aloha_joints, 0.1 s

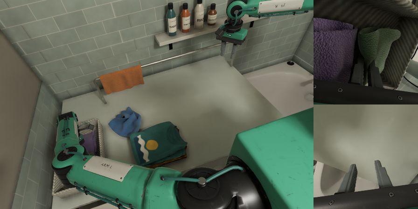R joints 115 31 -109 91 -69 84 -69, 623 -143 315, 1 0 -100, 82 57 0, 36. L joints 69 53 -90 41 85 -110 76, 503 660 36, -68 0 -74, -74 0 68, 9. Torso joints 696. Base. Camera 4 320 820, 66 -10 -74, -29 -95 -13
[1.199, 0.929, -1.575, 0.710, 1.487, -1.928, 1.334, 0.08, 2.004, 0.538, -1.908, 1.595, -1.212, 1.460, -1.201, 0.33, 0.696, 0.000, 0.000, 0.000]

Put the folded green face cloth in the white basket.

[1.206, 0.939, -1.601, 0.726, 1.509, -1.919, 1.342, 0.19, 2.001, 0.538, -1.910, 1.598, -1.216, 1.455, -1.199, 0.33, 0.699, 0.000, 0.000, 0.000]
